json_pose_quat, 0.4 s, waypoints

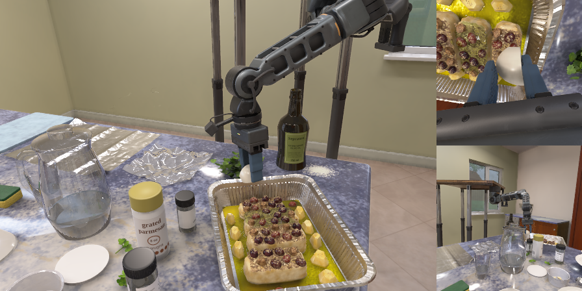R 776 -454 117, 12 5 -99, -98 -15 -13, 37. Camera 1432 -697 528, -88 21 -43, 25 97 -4
{"arm": {"position": [0.776, -0.454, 0.117], "rotation": [0.060, -0.759, 0.648, -0.031], "gripper": 0.037}}

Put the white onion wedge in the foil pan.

{"arm": {"position": [0.807, -0.359, 0.092], "rotation": [0.079, -0.647, 0.758, -0.003], "gripper": 0.035}}
